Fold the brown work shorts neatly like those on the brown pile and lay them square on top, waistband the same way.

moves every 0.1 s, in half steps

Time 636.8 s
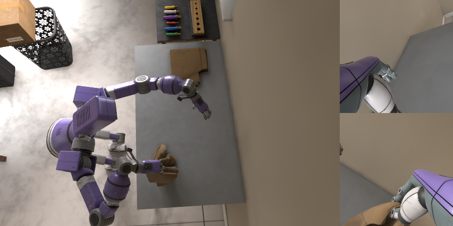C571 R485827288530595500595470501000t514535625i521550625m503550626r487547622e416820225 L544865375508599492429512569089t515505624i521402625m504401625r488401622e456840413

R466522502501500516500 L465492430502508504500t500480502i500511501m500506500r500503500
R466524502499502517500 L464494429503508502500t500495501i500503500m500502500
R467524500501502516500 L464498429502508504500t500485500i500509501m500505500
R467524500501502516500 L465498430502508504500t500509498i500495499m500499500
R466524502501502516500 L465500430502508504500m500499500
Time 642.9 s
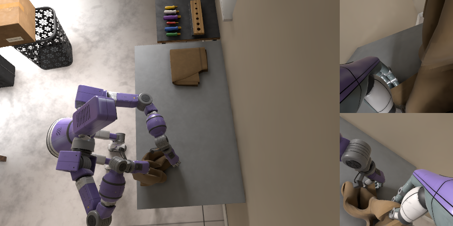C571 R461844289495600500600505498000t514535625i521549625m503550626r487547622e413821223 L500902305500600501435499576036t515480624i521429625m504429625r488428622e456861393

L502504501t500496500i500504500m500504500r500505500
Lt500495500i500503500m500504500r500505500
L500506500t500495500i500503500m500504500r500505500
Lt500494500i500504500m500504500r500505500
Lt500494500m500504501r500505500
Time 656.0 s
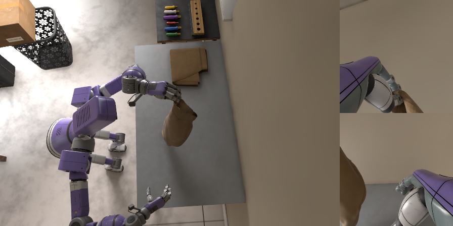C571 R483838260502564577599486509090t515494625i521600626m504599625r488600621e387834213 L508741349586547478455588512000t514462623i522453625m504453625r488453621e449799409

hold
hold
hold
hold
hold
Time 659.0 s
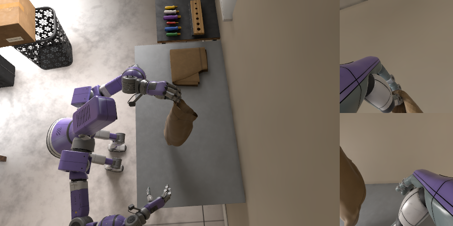C571 R483838260502564577599486509090t515494625i521600626m504599625r488600621e387834213 L508741349586547478455588512000t514462623i522453625m504453625r488453621e449799409

hold
hold
hold
hold
hold
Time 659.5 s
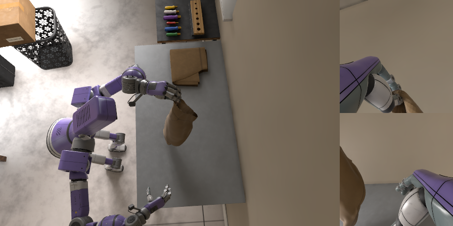C571 R483838260502564577599486509090t515494625i521600626m504599625r488600621e387834213 L508741349586547478455588512000t514462623i522453625m504453625r488453621e449799409

hold
hold
hold
hold
hold
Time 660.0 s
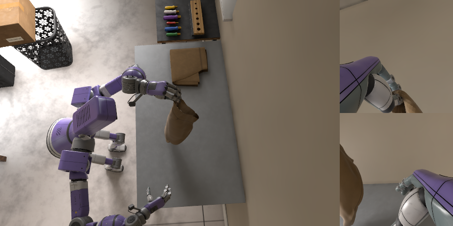C571 R483838260502564577599486509090t515494625i521600626m504599625r488600621e387834213 L508741349586547478455588512000t514462623i522453625m504453625r488453621e449799409

hold
hold
hold
hold
hold
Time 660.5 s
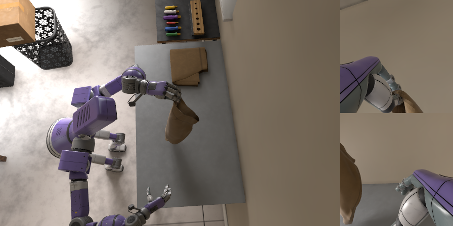C571 R483838260502564577599486509090t515494625i521600626m504599625r488600621e387834213 L508741349586547478455588512000t514462623i522453625m504453625r488453621e449799409

hold
hold
hold
hold
hold
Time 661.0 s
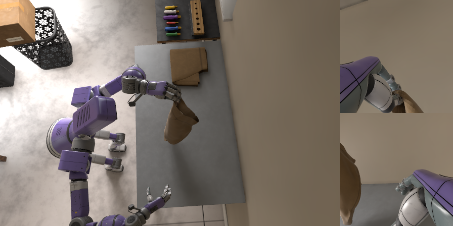C571 R483838260502564577599486509090t515494625i521600626m504599625r488600621e387834213 L508741349586547478455588512000t514462623i522453625m504453625r488453621e449799409

hold
hold
hold
hold
hold
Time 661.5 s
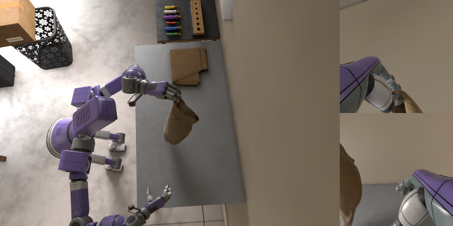C571 R483838260502564577599486509090t515494625i521600626m504599625r488600621e387834213 L508741349586547478455588512000t514462623i522453625m504453625r488453621e449799409

hold
hold
hold
hold
hold
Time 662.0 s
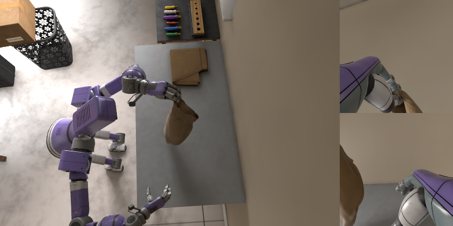C571 R483838260502564577599486509090t515494625i521600626m504599625r488600621e387834213 L508741349586547478455588512000t514462623i522453625m504453625r488453621e449799409

hold
hold
hold
hold
hold
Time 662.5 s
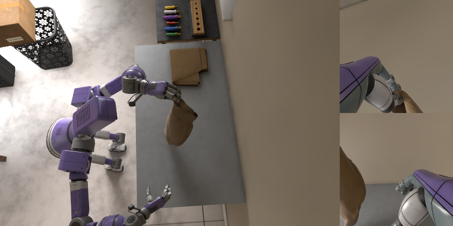C571 R483838260502564577599486509090t515494625i521600626m504599625r488600621e387834213 L508741349586547478455588512000t514462623i522453625m504453625r488453621e449799409

hold
hold
hold
hold
hold
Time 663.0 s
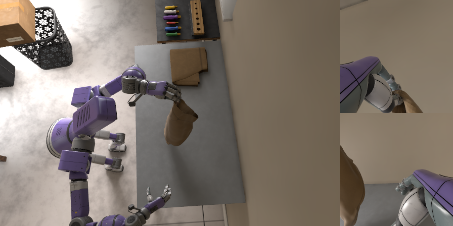C571 R483838260502564577599486509090t515494625i521600626m504599625r488600621e387834213 L508741349586547478455588512000t514462623i522453625m504453625r488453621e449799409

hold
hold
hold
hold
hold
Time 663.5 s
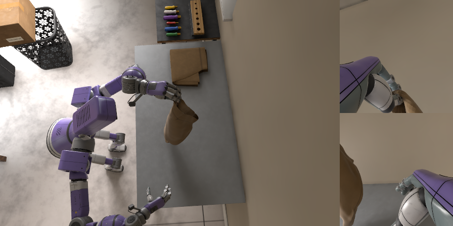C571 R483838260502564577599486509090t515494625i521600626m504599625r488600621e387834213 L508741349586547478455588512000t514462623i522453625m504453625r488453621e449799409

hold
hold
hold
hold
hold
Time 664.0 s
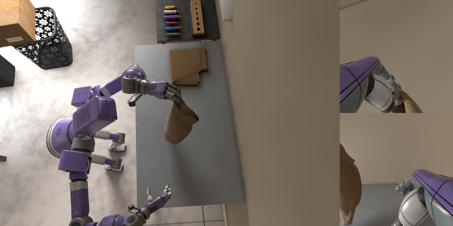C571 R483838260502564577599486509090t515494625i521600626m504599625r488600621e387834213 L508741349586547478455588512000t514462623i522453625m504453625r488453621e449799409

hold
hold
hold
hold
hold
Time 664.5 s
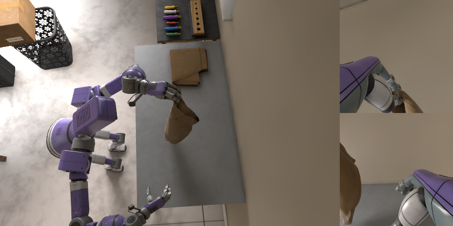C571 R483838260502564577599486509090t515494625i521600626m504599625r488600621e387834213 L508741349586547478455588512000t514462623i522453625m504453625r488453621e449799409

hold
hold
hold
hold
hold
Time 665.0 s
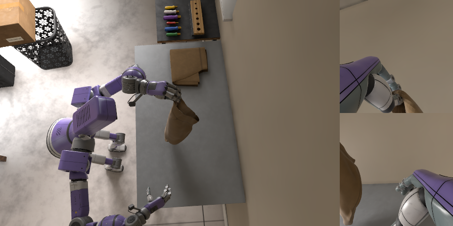C571 R483838260502564577599486509090t515494625i521600626m504599625r488600621e387834213 L508741349586547478455588512000t514462623i522453625m504453625r488453621e449799409

hold
hold
hold
hold
hold
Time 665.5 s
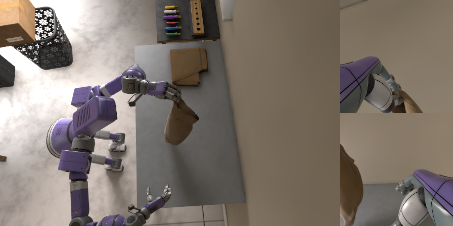C571 R483838260502564577599486509090t515494625i521600626m504599625r488600621e387834213 L508741349586547478455588512000t514462623i522453625m504453625r488453621e449799409

hold
hold
hold
hold
hold
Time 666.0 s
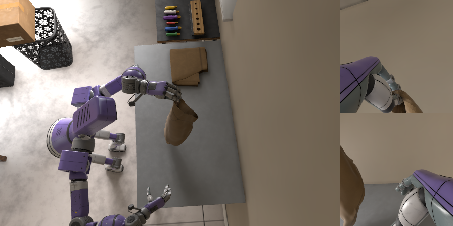C571 R483838260502564577599486509090t515494625i521600626m504599625r488600621e387834213 L508741349586547478455588512000t514462623i522453625m504453625r488453621e449799409

hold
hold
hold
hold
R502496501499498502500t500502500i500497500m500497500r500497500 L497498500500504500500
R504492505t500505501i500498500m500498500 L494498501500510500500
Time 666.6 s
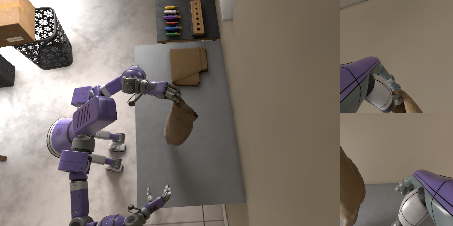C571 R483838260501564577599487510089t515495625i521599626m504599625r488599621e388834213 L508741349586547478455588513000t514462623i522453625m504453625r488453621e449799409

R506488512502498501500t500519502i499491501m500494500 L492500501500514500500
R506486515502498501500t499500500i500501500m500499500 L489500501502518501500
R509482515500496503500t500509500i500495500m500496500 L487498500502520501500
R509480515t500491498i500503499m500502500 L486498502502522501500
R511480516500498503500e522492504 L486498502502524501500
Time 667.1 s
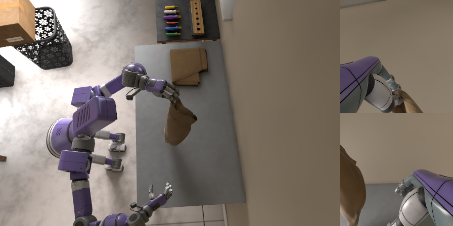C571 R485834264498564577599488512074t515505626i521593626m504594625r488597621e393834214 L505741349580548464457588521000t514462623i522453625m504453625r488453621e449801413

R508480516500496503500e522486504 L486498502502524501500
R509480517500496503500e525490507 L486498502500524503500
R511480516499496502500 L486498502500522503500
R509480517500496503500 L486498502502522501500
R509480515 L487500500502524501500
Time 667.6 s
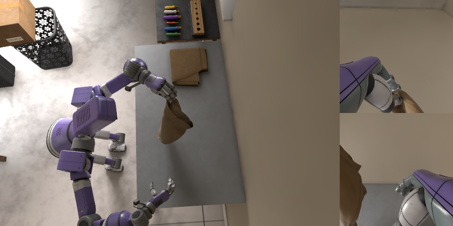C571 R487829268494564577598491515084t515497624i521597626m504597625r488597621e399832216 L501741348571550450460587530000t514462623i522453625m504453625r488453621e449804415

R509480515500498503500 L487498500502524501500
R509480517500496503500 L487498500502524501500
R509480517500496503500 L487498500502524501500
R511480516 L487500500503524502500
R509480515499498502500 L487500500503522502500
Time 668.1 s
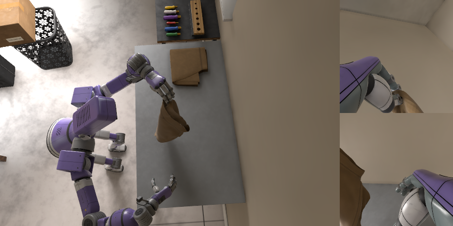C571 R490823273490563577598493518084t515497624i521597626m504597625r488597621e406830218 L497741348556552436468586541000t514462623i522453625m504453625r488453621e450805414

R508480516500496503500 L486498499502522501500
R509480517500496503500 L486498499502524501500
R511480516500496503500 L487498500502524501500
R511480516 L487498500500524503500
R508482516500498503500 L488498499502522501500
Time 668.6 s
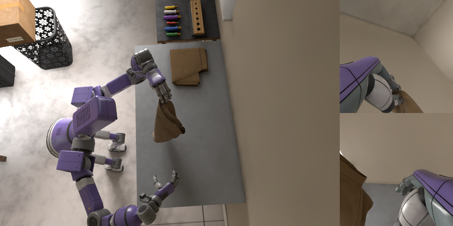C571 R492818277486563577598496521084t515497624i521597626m504597625r488597621e412827222 L493740347540553426476584548000t514462623i522453625m504453625r488453621e451805412

R508480516500496503500 L488498499502522501500
R511480516500496503500 L487498500503524502500
R511480516500496503500 L487498500503524502500
R509482517 L488498499502522501500
R509480517500498503500 L487500497502522501500
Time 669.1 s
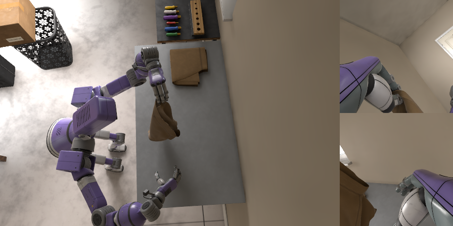C571 R495812281482562576597498525084t515497624i521597626m504597625r488597621e418824226 L489740347523555420486583554000t514462623i522453624m504453625r488453621e451802407

R509480515500496503500 L488500499502522501500
R509482515 L490498500502522501500
R507484513499498502500 L488498499502520501500
R505488509499498502500 L490498500502514501500
R504490508 L493498500502510501500
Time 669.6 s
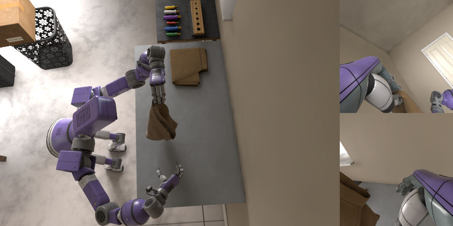C571 R497808285479562575596500527084t515497624i521597626m504597625r488597621e423821230 L486740347508557418495582557000t514462623i522453624m504453625r488453621e451798403

L496500499502506501500
R502498501 L498500499
R500500500502500501500
hold
R500500500
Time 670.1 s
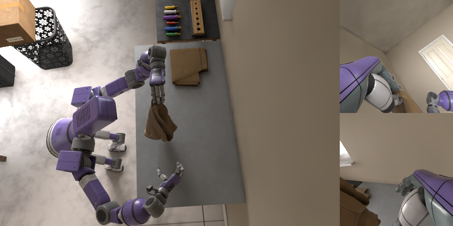C571 R497807286478561576596501527084t515497624i521597626m504597625r488597621e424821230 L485740346505557418496582557000t514462623i522453624m504453625r488453621e450797402

hold
hold
hold
hold
hold
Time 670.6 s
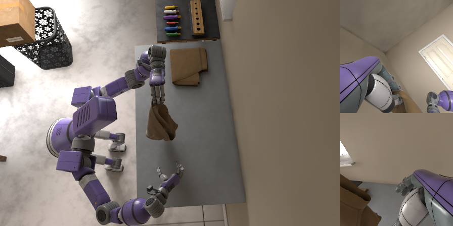C571 R497807285478561576596501527084t515497624i521597626m504597625r488597621e424821230 L485740346506557418496582557000t514462623i522453624m504453625r488453621e450797402

hold
hold
hold
hold
hold
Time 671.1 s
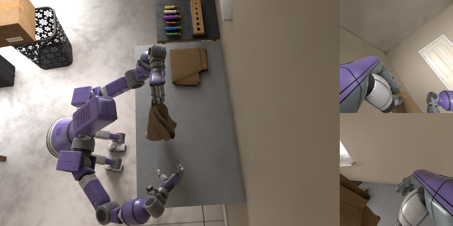C571 R497807286478561576596501527084t515497624i521597626m504597625r488597621e424821230 L485740346506557418496582557000t514462623i522453624m504453625r488453621e450797402

hold
hold
hold
hold
hold
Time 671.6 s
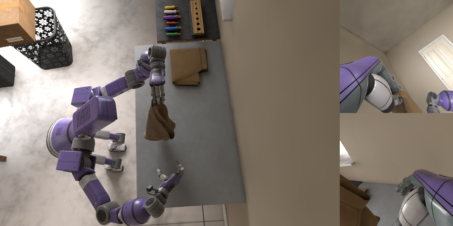C571 R497807286478561576596501527084t515497624i521597626m504597625r488597621e424821230 L485740346506557418496582557000t514462623i522453624m504453625r488453621e450797402

hold
hold
hold
hold
hold
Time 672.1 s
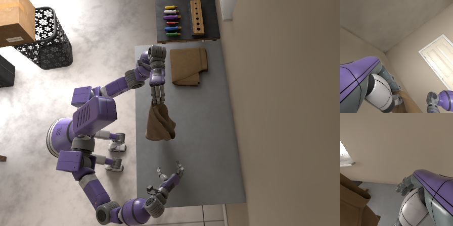C571 R497807285478561576596501527084t515497624i521597626m504597625r488597621e424821230 L485740346506557418496582557000t514462623i522453624m504453625r488453621e450797402

hold
hold
hold
hold
hold
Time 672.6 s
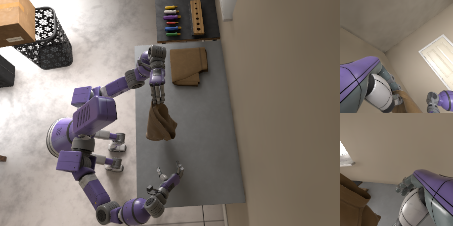C571 R497807285478561576596501527084t515497624i521597626m504597625r488597621e424821230 L485740346506557418496582557000t514462623i522453624m504453625r488453621e450797402

hold
hold
hold
hold
hold
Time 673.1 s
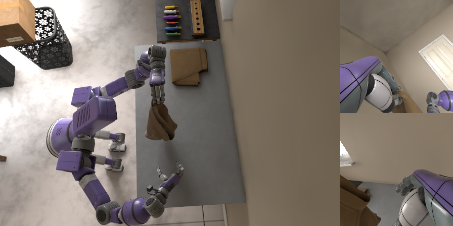C571 R497807285478561576596501527084t515497624i521597626m504597625r488597621e424821230 L485740346506557418496582557000t514462623i522453624m504453625r488453621e450797402

hold
hold
hold
hold
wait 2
R504500511500498500500t500506500i500496500m500495500r500494500
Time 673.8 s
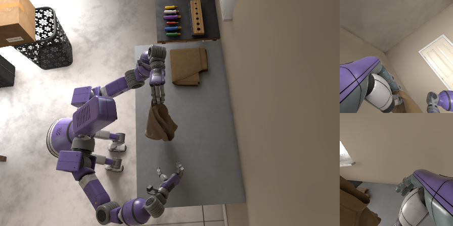C571 R497807286478561576596501527084t515497624i521596626m504596625r488597621e424821230 L485740346506557418496582557000t514462623i522453624m504453625r488453621e450797402

R509500525500496500500
R512500540500494500500i500496500m500495500
R515502549503492500500t500504500i500499500m500499500
R514502557503490500500t501514500i500493500m500496500
R513504558502490501500t500502500i501500500m500499500e528492529
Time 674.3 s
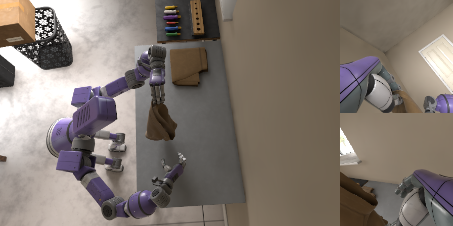C571 R500808298472561575594500535064t515510624i521589626m504590625r488591621e430820236 L485740346506557418496582557000t514462623i522453624m504453625r488453621e450797402

R512504557502490501500t500496500i500500499e522492527
R510504559503490500500i500502500
R509506557503490500500
R506508555502490501500
R504508551502492501500
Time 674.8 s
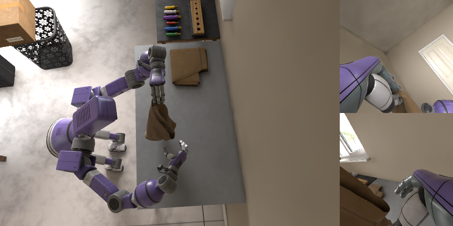C571 R503809313465559573590501543071t515504624i521591626m504590625r488591621e437819244 L485740346506557418496582557000t514462623i522453624m504453625r488453621e450797402

R502508550503492500500
R494514551501492498500
R485520549500492500500
R479526544500494500500
R476526537500494500500
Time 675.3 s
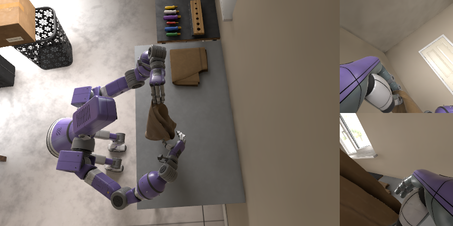C571 R500813325460559571587500549072t515504624i521591626m504590625r488591621e440822248 L485740346506557418496582557000t514462623i522453624m504453625r488453621e450797402

R478522529
R481516521500496500500
R490508510
hold
hold
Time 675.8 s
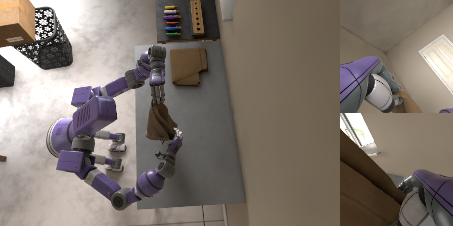C571 R496817329459559569586500551072t515504624i521591626m504590625r488591621e440825247 L485740346506557418496582557000t514462623i522453624m504453625r488453621e450797402

hold
hold
hold
hold
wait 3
Rt500504500i500497500m500496500r500496500
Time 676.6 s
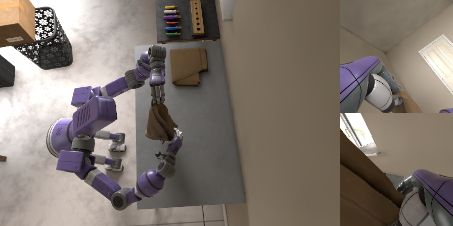C571 R496817329459559569586500551072t515504624i521591626m504590625r488591621e440825247 L485740346506557418496582557000t514462623i522453624m504453625r488453621e450797402

Rt500505500i500496500m500495500r500494500
Rt500505500m500495500
Rt500504500i500496500m500495500r500495500
Rt500504500i500496500m500495500r500495500
Rt500504500i500496500m500495500r500495500
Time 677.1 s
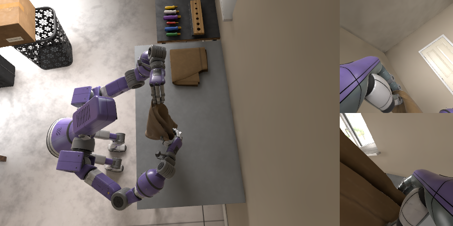C571 R496817329459559569586500551058t515510624i521585626m504582625r488583621e440825247 L485740346506557418496582557000t514462623i522453624m504453625r488453621e450797402

Rt500504500i500496500m500495500r500495500
Rt500504500i500495500m500495500r500495500
Rt500504500i500495500m500495500r500495500
Rt500504500i500495500m500495500r500495500
Rt500504500i500495500m500495500r500495500
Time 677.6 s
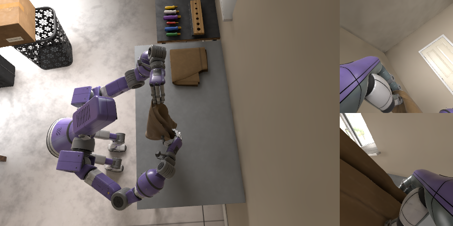C571 R496817329459559569586500551044t515516624i521577626m504574625r488575621e440825247 L485740346506557418496582557000t514462623i522453624m504453625r488453621e450797402

Rt500504500i500494500m500495500r500495500
Rt500504500i500494500m500495500r500496500
Rt500504500i500494500m500495500r500496500
Rt500505500i500494500m500495500r500496500
Rt500505500i500494500m500495500r500496500
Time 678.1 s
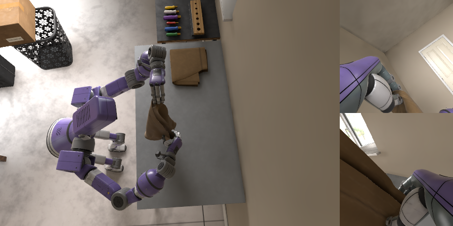C571 R496817329459559569586500551031t515522624i521569626m504567625r488569621e440825247 L485740346506557418496582557000t514462623i522453624m504453625r488453621e450797402

Rt500505500i500494500m500495500r500496500
Rt500505500i500494500m500495500r500496500
Rt500505500i500494500m500495500r500496500
Rt500505500i500493500m500495500r500496500
Rt500505500i500493500m500495500r500496500
